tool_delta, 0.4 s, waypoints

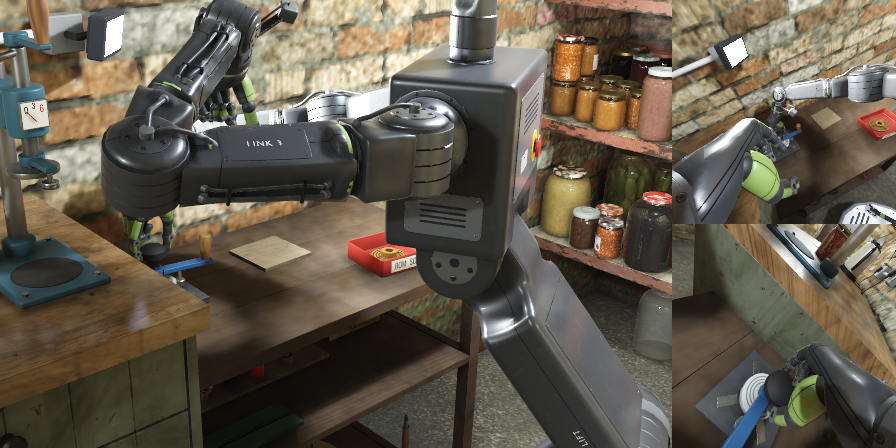R -346 642 1470, 0 100 0, -61 0 -79, 33, tips 15 13 124, 15 79 125, 6 44 74, -10 40 66, -21 39 60. L -143 347 1269, 25 95 21, 61 1 -79, 25, tips 15 -19 124, 15 -75 125, 6 -44 74, -10 -40 66, -21 -39 60. Base. Camera 750, 0 37 93, 100 -1 0

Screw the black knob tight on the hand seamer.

R500500501501500536482t500515498i501485499m500500497r500500498l500500498 L500500500500499500501t500500500i500500500m499500500r500500500l500500500 B500500500
